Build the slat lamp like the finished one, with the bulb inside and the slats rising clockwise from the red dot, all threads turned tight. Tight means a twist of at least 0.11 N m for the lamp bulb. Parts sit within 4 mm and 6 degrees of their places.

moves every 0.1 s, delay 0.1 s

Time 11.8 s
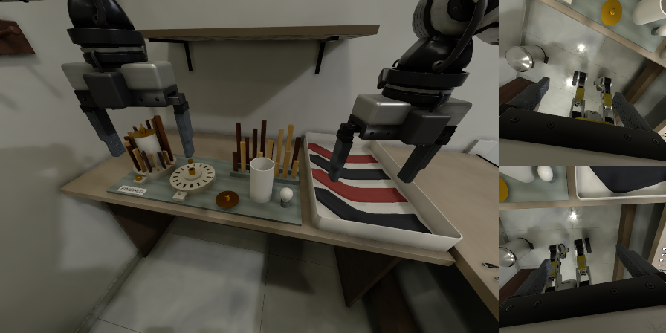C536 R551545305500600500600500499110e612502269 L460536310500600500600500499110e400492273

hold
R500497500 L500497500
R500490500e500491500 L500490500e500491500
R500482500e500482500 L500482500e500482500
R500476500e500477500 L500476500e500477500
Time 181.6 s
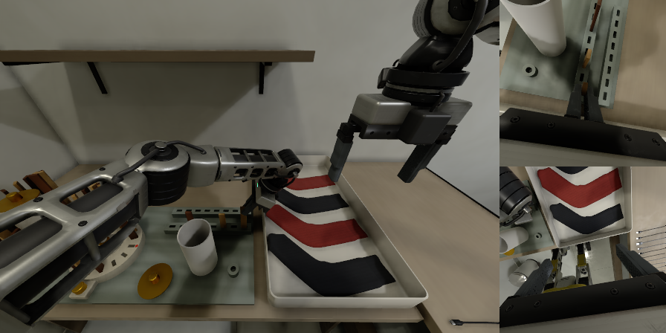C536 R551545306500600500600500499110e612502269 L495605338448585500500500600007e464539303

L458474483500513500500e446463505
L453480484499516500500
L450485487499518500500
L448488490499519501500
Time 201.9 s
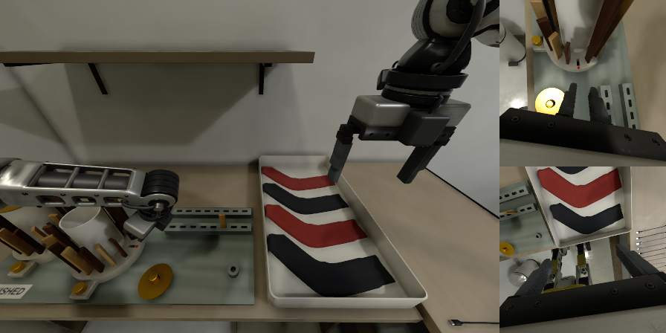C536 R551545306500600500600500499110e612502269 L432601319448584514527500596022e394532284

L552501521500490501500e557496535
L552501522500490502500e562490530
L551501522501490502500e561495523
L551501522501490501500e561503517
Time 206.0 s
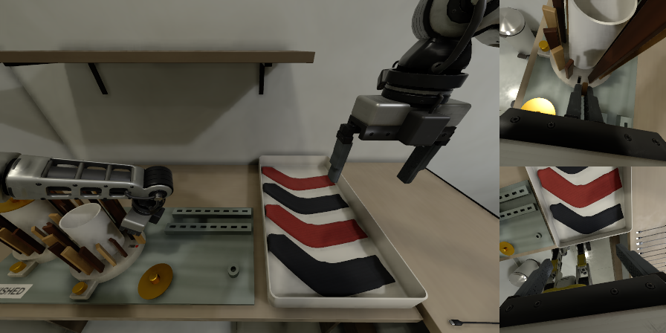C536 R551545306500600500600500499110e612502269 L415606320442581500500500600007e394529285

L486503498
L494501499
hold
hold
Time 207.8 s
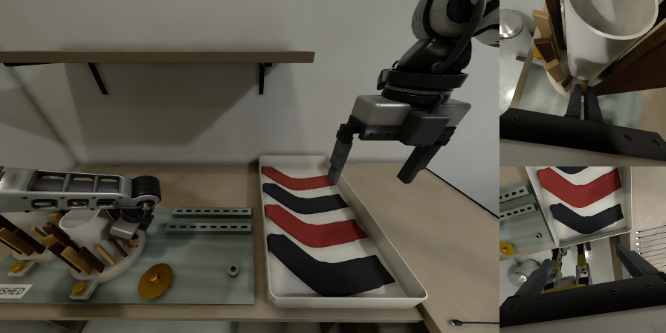C536 R551545306500600500600500499110e612502269 L408612319442581500500500600007e390532281

L500501500500500500506e501497501
L500500500500500500500
hold
L501498500
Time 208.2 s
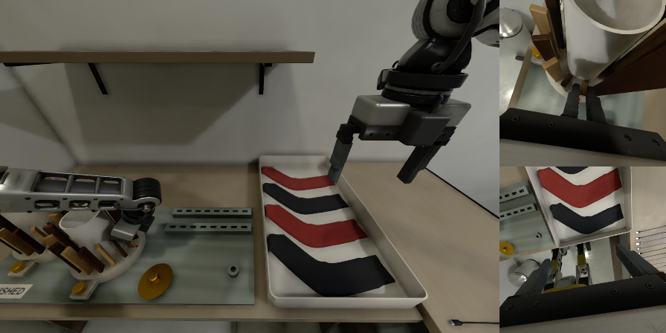C536 R551545306500600500600500499110e612502269 L408613319442581500500500600013e391532281

L507490500
L514482499
L520482495500500497500
L522487491500500494525
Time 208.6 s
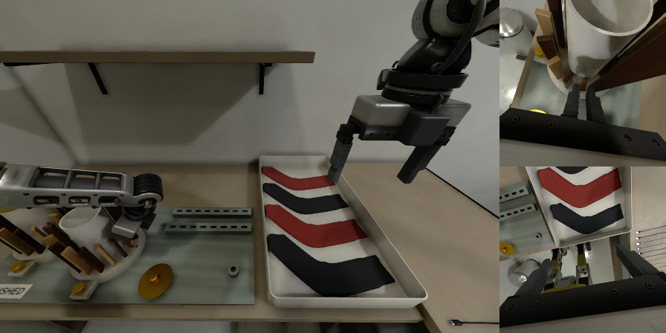C536 R551545306500600500600500499110e612502269 L411609319442581500500500600013e391530282

L519496488500500491500
L516504487500500488500
L515510484499500485500
L517512482499500483500
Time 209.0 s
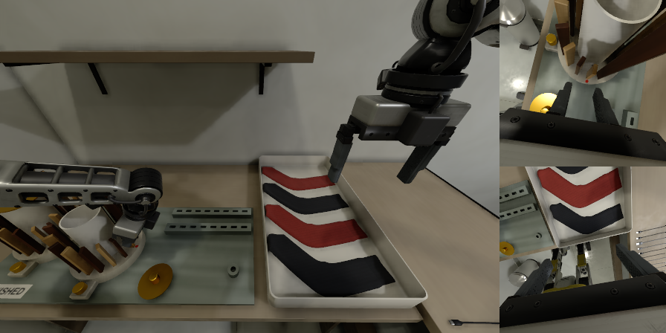C536 R551545306500600500600500499110e612502269 L419607315453588500500500600038e389529279

L518513481500500481500
L519513481500499481500
L518511482500499483500
L517511484500500484500
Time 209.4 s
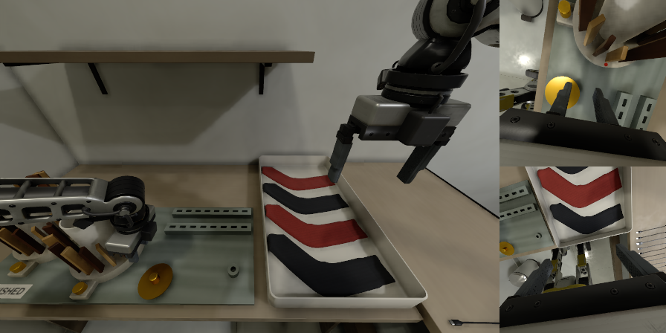C536 R551545306500600500600500499110e612502269 L427612307477597500500500600038e383532271

L515512484500501487500
L513513485500500490500
L510515488499500493500
L506515492500500496500
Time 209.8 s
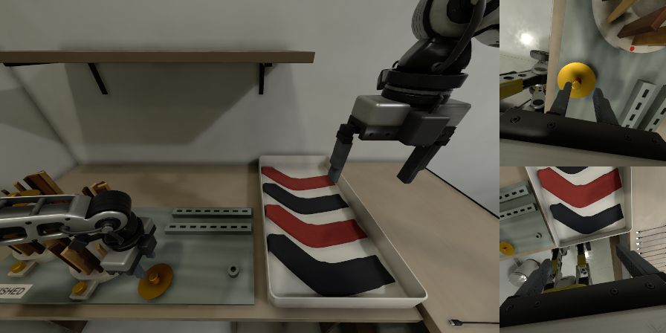C536 R551545306500600500600500499110e612502269 L434617300497600500500500600038e379535264

L503510496
hold
hold
hold
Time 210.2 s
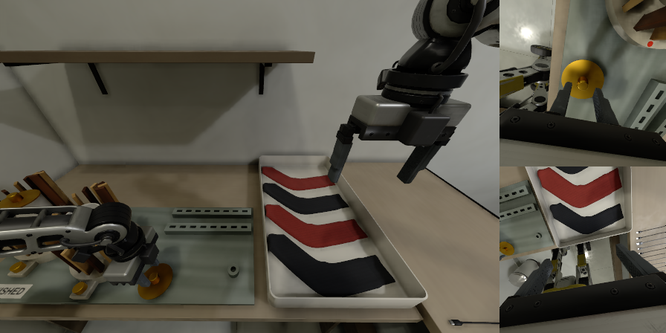C536 R551545306500600500600500499110e612502269 L435621298500600500500500600038e379537264

L500509500e503501505
L500517500e504501508
L500518500e504504507
L500514501
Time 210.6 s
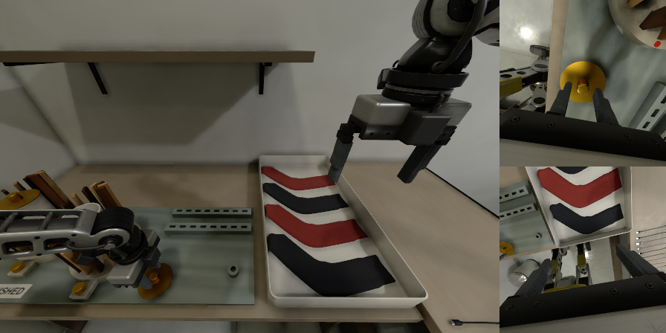C536 R551545306500600500600500499110e612502269 L435625298500600500500500600038e380537265

L500509500
hold
hold
hold
L500499500500500500462
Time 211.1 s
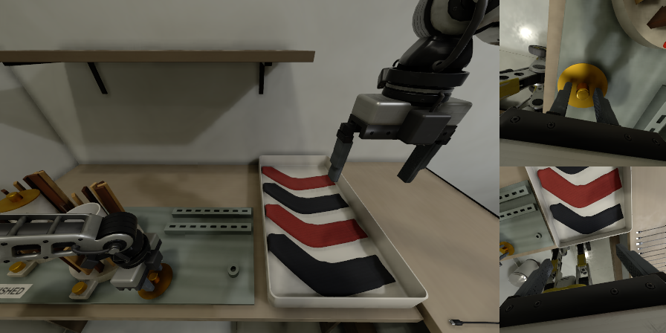C536 R551545306500600500600500499110e612502269 L435629298500600500500500600038e381538267

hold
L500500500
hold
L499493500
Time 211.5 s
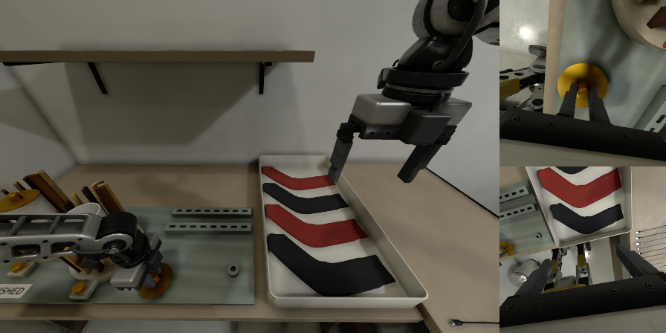C536 R551545306500600500600500499110e612502269 L435628298500600500500500600020e381538267

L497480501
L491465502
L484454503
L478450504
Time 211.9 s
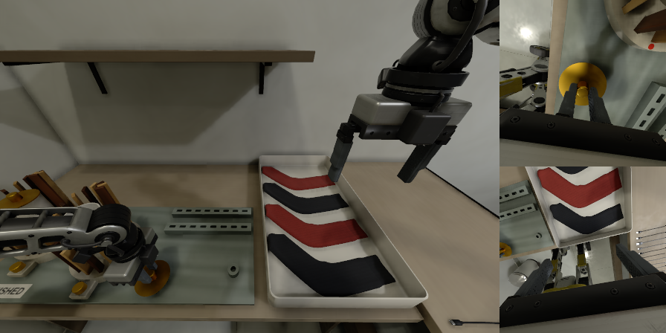C536 R551545306500600500600500499110e612502269 L434620298500600501500499600021e378536262

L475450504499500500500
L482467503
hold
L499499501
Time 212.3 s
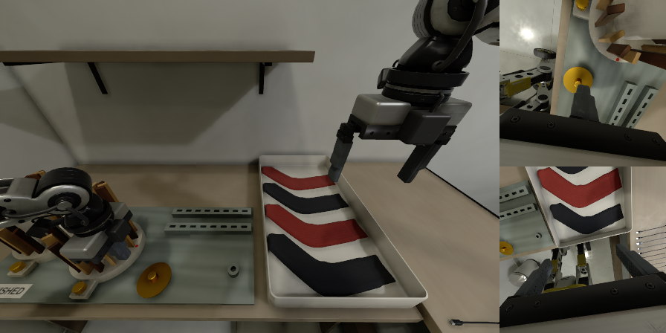C536 R551545306500600500600500499110e612502269 L425601300501600500500500600000e374532250

hold
L500500500500500500538
L504507499
L511518498
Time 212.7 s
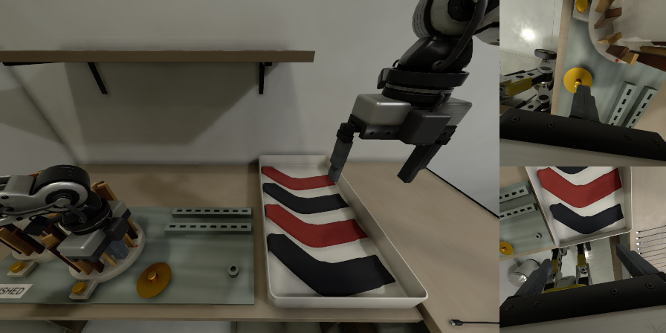C536 R551545306500600500600500499110e612502269 L425601300500600500500500600012e374532250

L518530498
L522539497
L518537497
L510528498
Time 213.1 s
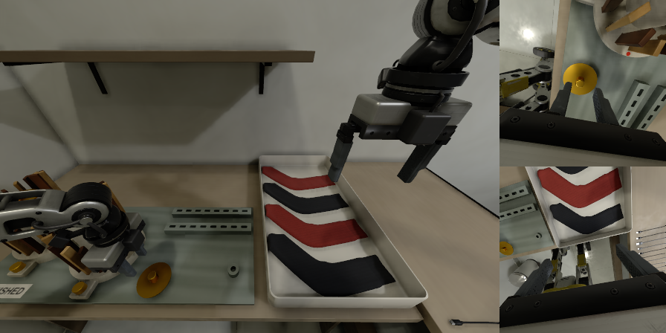C536 R551545306500600500600500499110e612502269 L431613299500600500500500600038e376534258

L504517499
hold
L500501500
hold
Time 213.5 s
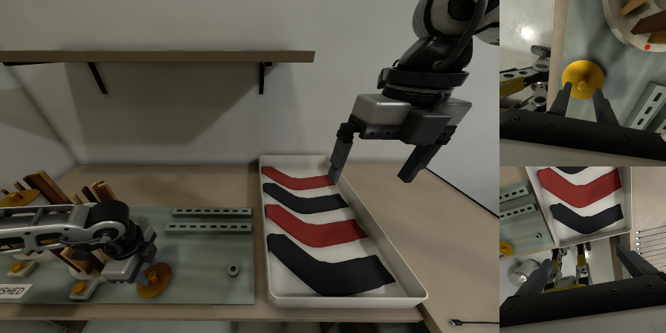C536 R551545306500600500600500499110e612502269 L434621298500600500500500600038e378537263

hold
L500505500
L500513500
L500518500
L500517500
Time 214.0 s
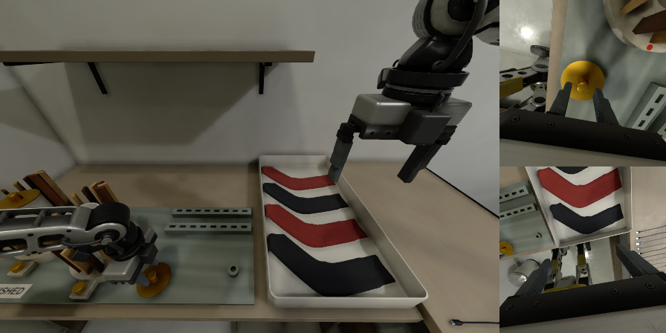C536 R551545306500600500600500499110e612502269 L434623299500600500500500600038e379538263

L500511500e503502505
Le502498504
hold
hold
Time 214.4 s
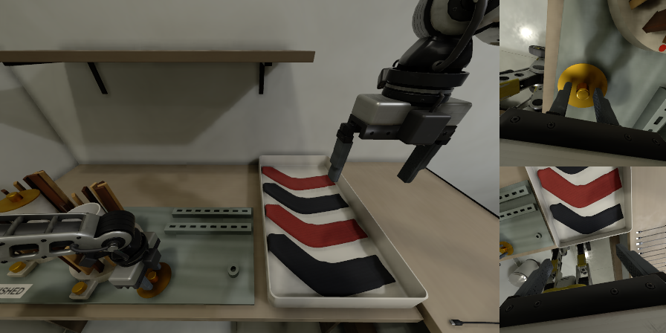C536 R551545306500600500600500499110e612502269 L434628299500600500500500600038e380538266

hold
L500500500500500501462
hold
L500500500500500500500
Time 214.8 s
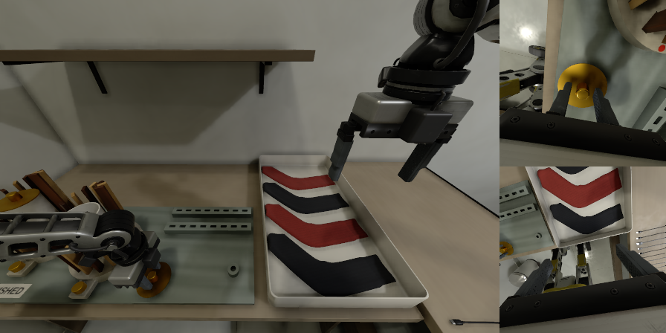C536 R551544306500600500600500499110e612502269 L434628299500600500500500600033e380538266

hold
L499497500
L498486500
L495471501
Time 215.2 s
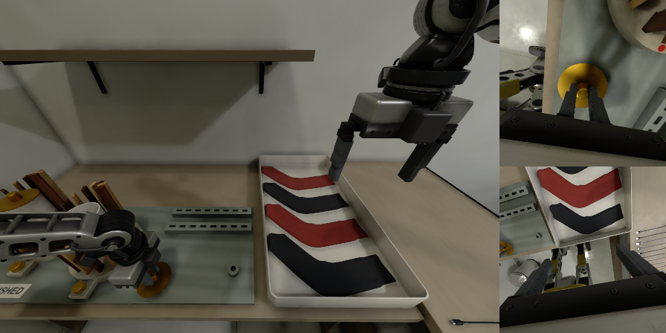C536 R551545306500600500600500499110e612502269 L434627298500600500500500600020e380538266

L488458503
L481451503
L477448504
L475449504
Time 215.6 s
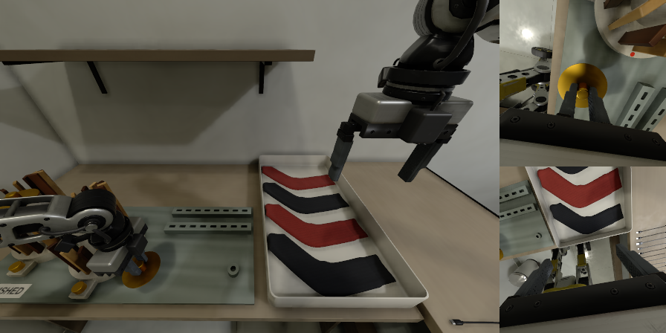C536 R551545306500600500600500499110e612502269 L429611299500600500500500600020e376534256

L472450506
L469453508
L466456511
L462462515
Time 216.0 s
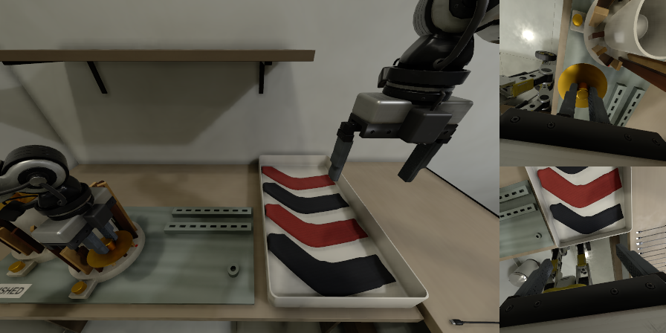C536 R551545306500600500600500499110e612502269 L417590302500600500500500600020e373531245

L458472521
L456482526
L459493529e503493510
L466503528
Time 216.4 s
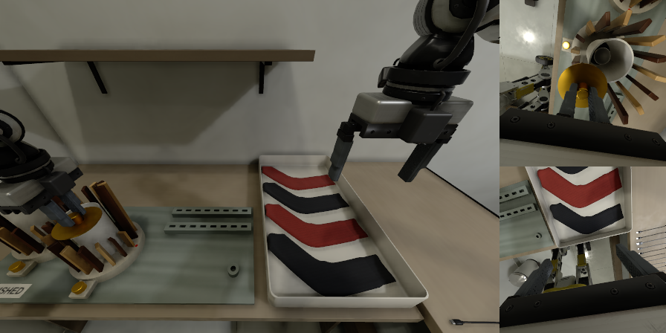C536 R551545306500600500600500499110e612502269 L400577310501600500500500600020e372531244

L478509522
L488512513
L495508506
hold
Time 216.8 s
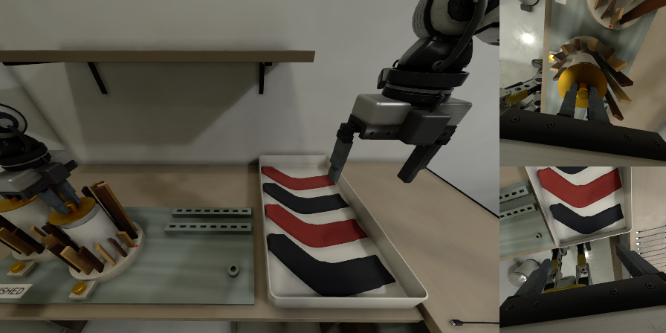C536 R551545305500600500600500499110e612502269 L389580319500600500500500600020e373529248

hold
hold
L502503501
L503505501
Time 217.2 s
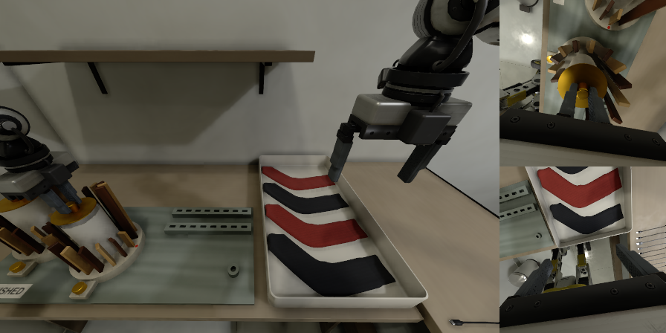C536 R551545306500600500600500499110e612502269 L389581319500600500500500600020e373529249

L503505500
L501504500
L500506500
L500507500
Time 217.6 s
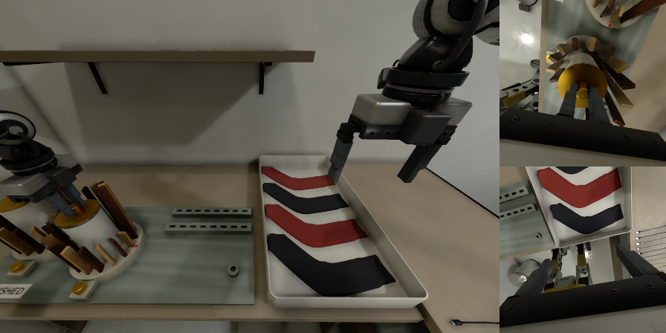C536 R551545306500600500600500499110e612502269 L390583319500600500500500600020e374529249

L500505500
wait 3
L500501500
L500502500
hold
L500502500500500500514
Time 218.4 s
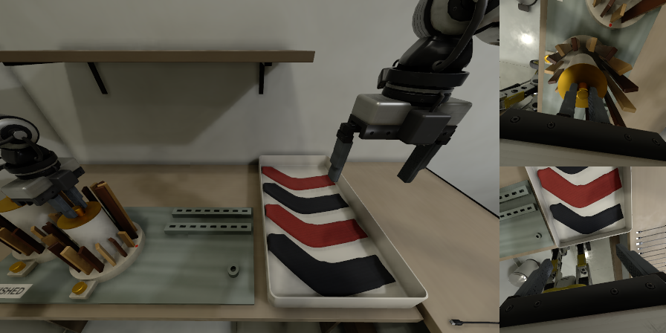C536 R551545306500600500600500499110e612502269 L390585319500600500500500600020e373530249

hold
hold
hold
L500498500
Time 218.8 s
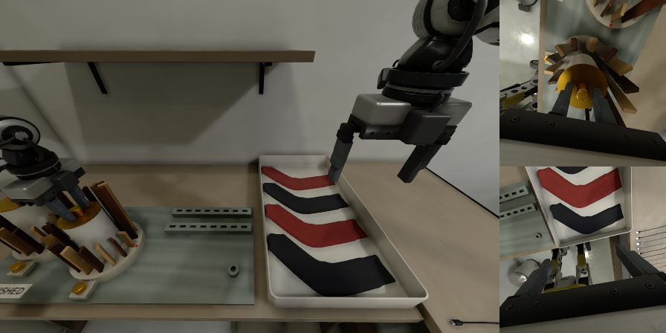C536 R551545305500600500600500499110e612502269 L390586319500600500500500600034e374530249

L500488500
L500478496500500500506
L500476481
L500479464
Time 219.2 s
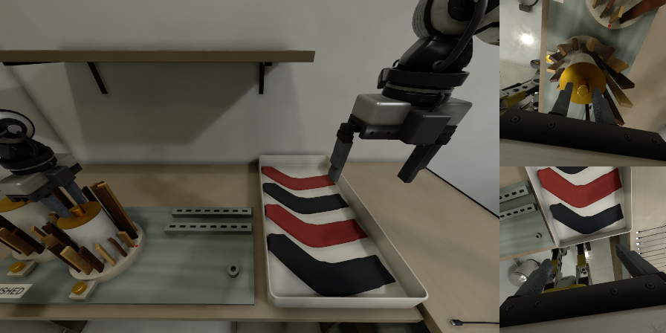C536 R551545306500600500600500499110e612502269 L390581319500600500500500600040e373529249

L499486453
L499492449
L500495449
L500495452e503520460
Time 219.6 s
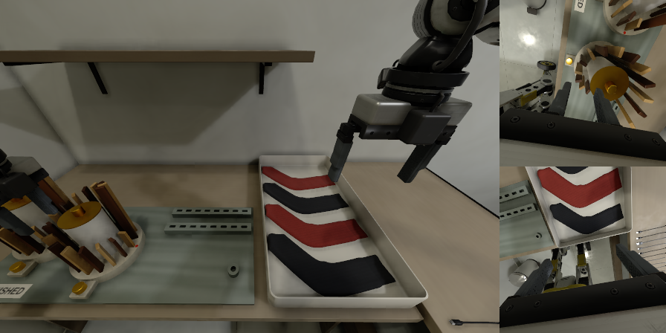C536 R551545306500600500600500499110e612502269 L390575301499600500500500600040e371534233

L500497463
L501499476
L500499488
L500500496
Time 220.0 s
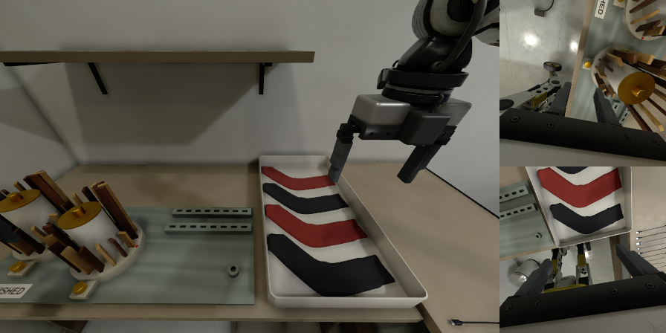C536 R551545306500600500600500499110e612502269 L390573285499600501500499600040e373541219

hold
hold
hold
hold
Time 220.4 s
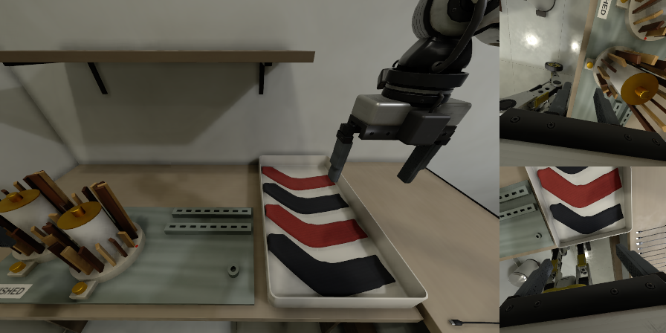C536 R551545306500600500600500499110e612502269 L390573284500600500500500600040e373541218

hold
hold
hold
hold
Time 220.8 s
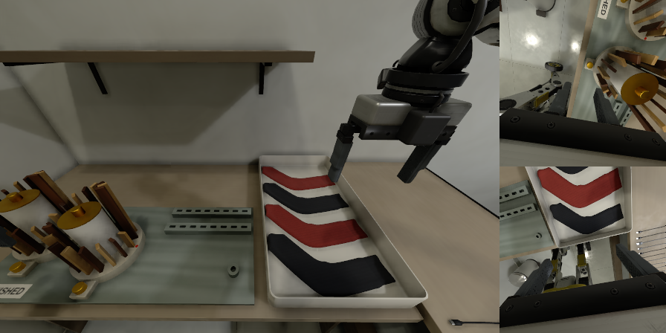C536 R551545306500600500600500499110e612502269 L390573284500600500500500600040e373541218

hold
